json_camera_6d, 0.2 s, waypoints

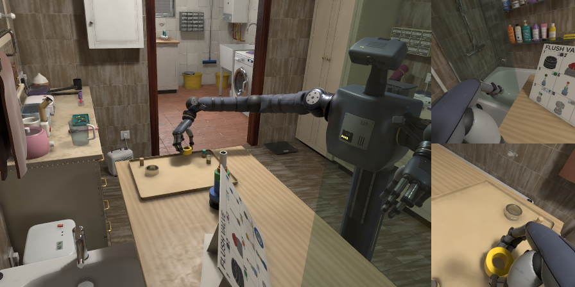R -138 23 1575, 20 97 13, -75 24 -62, 40, tips 15 19 124, 24 75 126, 6 75 125, -10 40 58, -21 41 53. L 410 141 803, -52 80 32, 36 -14 92, 96, tips 15 13 123, 24 -105 124, 6 -106 125, -10 -40 66, -21 -39 59. Base. Camera 727, 4 -91 -40
{"right": {"position": [-0.138, 0.023, 1.575], "rotation": [0.628, -0.028, -0.778, -0.751, 0.241, -0.615], "gripper": 0.040, "thumb": [0.015, 0.019, 0.124], "index": [0.024, 0.075, 0.126], "middle": [0.006, 0.075, 0.125], "ring": [-0.010, 0.040, 0.058], "little": [-0.021, 0.041, 0.053]}, "left": {"position": [0.410, 0.141, 0.803], "rotation": [-0.778, -0.590, 0.214, 0.357, -0.136, 0.924], "gripper": 0.096, "thumb": [0.015, 0.013, 0.123], "index": [0.024, -0.105, 0.124], "middle": [0.006, -0.106, 0.125], "ring": [-0.010, -0.040, 0.066], "little": [-0.021, -0.039, 0.059]}, "base": [0.000, 0.000, 0.000]}

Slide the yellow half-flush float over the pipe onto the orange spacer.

{"right": {"position": [-0.121, 0.005, 1.531], "rotation": [0.581, -0.013, -0.814, -0.793, 0.218, -0.569], "gripper": 0.026, "thumb": [0.017, 0.036, 0.121], "index": [0.023, 0.066, 0.124], "middle": [0.006, 0.067, 0.124], "ring": [-0.010, 0.040, 0.058], "little": [-0.021, 0.041, 0.052]}, "left": {"position": [0.410, 0.141, 0.803], "rotation": [-0.778, -0.590, 0.214, 0.357, -0.136, 0.924], "gripper": 0.096, "thumb": [0.015, 0.013, 0.123], "index": [0.024, -0.105, 0.125], "middle": [0.007, -0.107, 0.125], "ring": [-0.010, -0.041, 0.065], "little": [-0.021, -0.039, 0.059]}, "base": [0.000, 0.000, 0.000]}
